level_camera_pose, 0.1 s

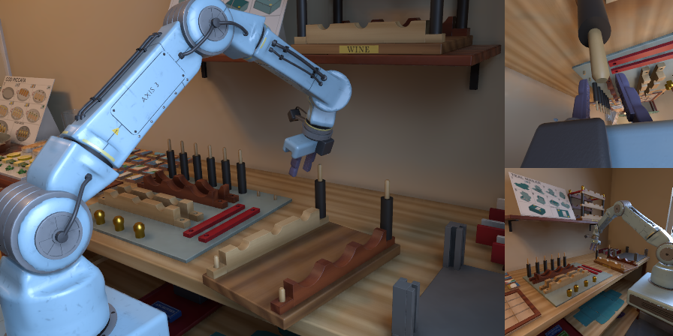R 103 351 1095, -24 93 29, -75 1 -66, 35. Camera 492, -2 30 95, 100 6 0
R526588524476593529425501434035

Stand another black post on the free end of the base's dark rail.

R518590534476593529424501435035
